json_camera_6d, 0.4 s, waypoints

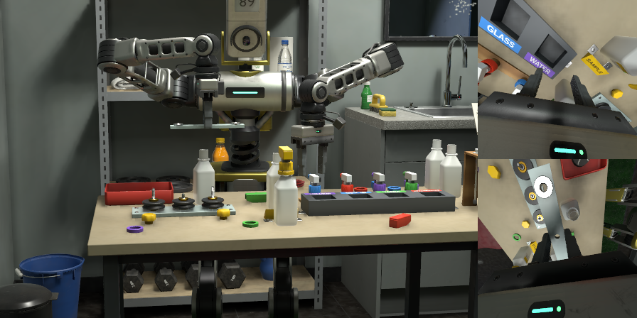R -85 -97 2077, 0 99 16, -14 -16 98, 28. L 193 30 2034, 0 99 16, -81 9 -58, 56. Base. Camera 464, 0 -99 -16
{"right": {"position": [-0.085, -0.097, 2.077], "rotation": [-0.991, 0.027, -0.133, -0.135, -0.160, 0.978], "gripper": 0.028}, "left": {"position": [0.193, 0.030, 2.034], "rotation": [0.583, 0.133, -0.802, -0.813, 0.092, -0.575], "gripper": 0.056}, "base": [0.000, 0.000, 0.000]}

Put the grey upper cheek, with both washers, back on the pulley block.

{"right": {"position": [-0.145, -0.067, 2.002], "rotation": [-0.991, 0.025, -0.131, -0.133, -0.158, 0.978], "gripper": 0.000}, "left": {"position": [0.193, 0.030, 2.034], "rotation": [0.583, 0.133, -0.802, -0.813, 0.092, -0.575], "gripper": 0.056}, "base": [0.000, 0.000, 0.000]}
